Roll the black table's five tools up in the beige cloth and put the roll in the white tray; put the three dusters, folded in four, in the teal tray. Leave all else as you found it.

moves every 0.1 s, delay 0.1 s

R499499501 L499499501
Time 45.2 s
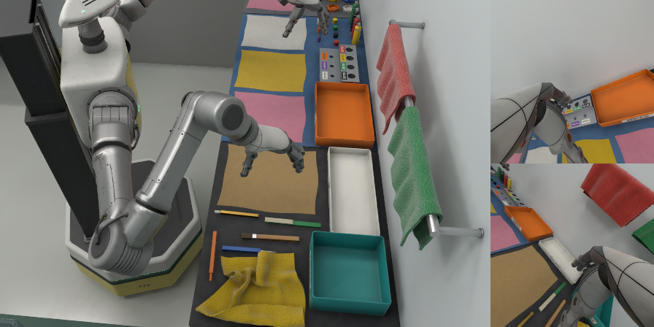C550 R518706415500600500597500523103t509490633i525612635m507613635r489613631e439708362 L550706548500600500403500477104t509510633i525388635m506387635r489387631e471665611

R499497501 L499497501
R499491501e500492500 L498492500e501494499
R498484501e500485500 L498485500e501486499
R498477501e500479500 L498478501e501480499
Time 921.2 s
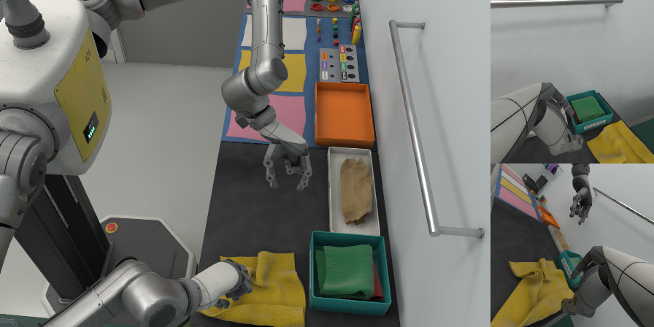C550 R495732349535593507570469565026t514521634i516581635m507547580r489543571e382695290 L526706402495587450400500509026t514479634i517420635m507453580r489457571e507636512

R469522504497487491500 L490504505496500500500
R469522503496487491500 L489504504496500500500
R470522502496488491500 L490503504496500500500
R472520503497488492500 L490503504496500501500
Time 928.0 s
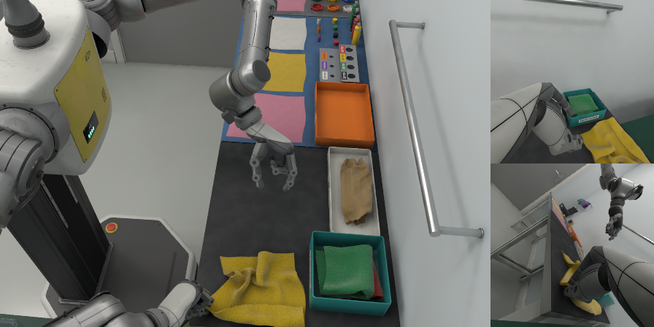C550 R480757352552585513539463584000t517541636i518556636m507548568r489546560e377685287 L520709404495582442400500508026t514479634i517420635m507453580r489457571e507643517

Rt503522492
Rt503522492
R500498501t503522492 L499499502
R500496501t503522492
R501491502500502502500t503522492 L499500504498500500500
R502485502500503503500t503522492 L498501506496500500500
R504479503499503504500t503522492e492510505 L498501509495500500500
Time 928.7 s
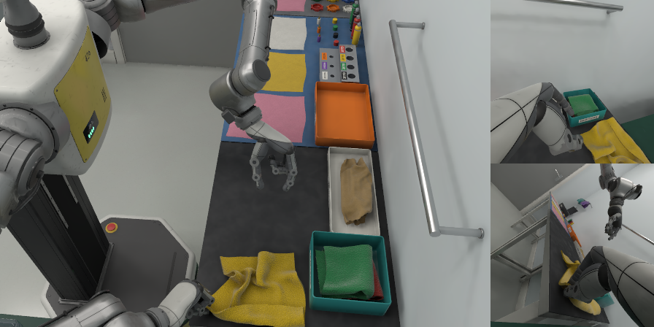C550 R481755352550586512542464583000t517541636i518556636m507549568r489547560e375686288 L520710404495581441400500509026t514479634i517420635m507453580r489457571e506644519

R504476503499504505500t503522492e495509505 L498501510495500501500
R504474503500505506500t503522492 L498502509495500501500
R506473504500505507500t503522492 L498503509494500500500
R508472505501506507500t503522492 L497502509494500500500t500503500i500498500
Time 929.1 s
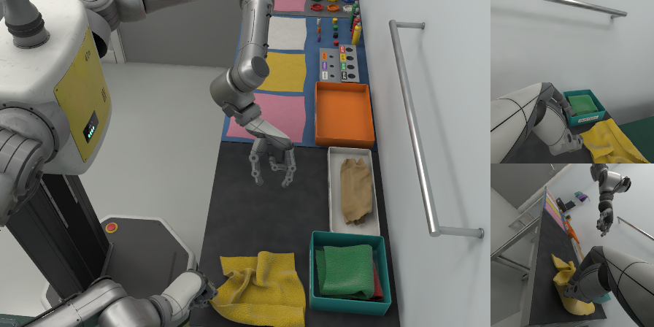C550 R483745353544589509549468581000t517541636i518556636m507549568r489547560e374688289 L519710408494576435400500509026t514479634i517420635m507453580r489457571e504648526

R511471506503508508500t503522492 L497502510494500500500
R513470507504509509500t503522492e529478485 L498502510494500500500
R514468509504509509500t503522492e547441474 L497503509494500501500
R515468509504510509500t503522492e553423475 L498503509493500501500
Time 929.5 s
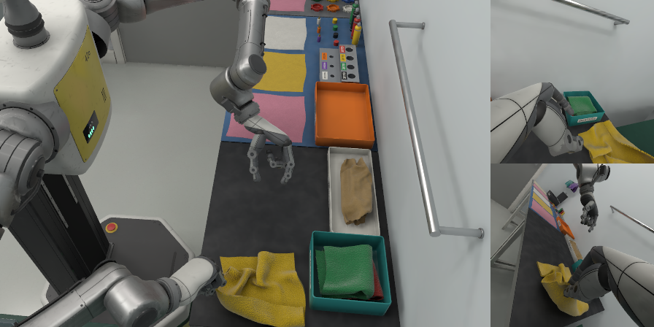C550 R487733355533594508562472573000t517541636i518556636m507549568r489547560e386678283 L518711411494570429400500509029t513481634i516418635m507453580r489457571e501653533

R514468509505510510500t503522492e550424485 L498503509493500500500
R511472508505509509500t503523492e541436494 L497502508494500500500
R508479505504506506500t503523492e529450499 L497500506496500500500
R505485503504504504500t503523492e520464502 L497500504497500500500
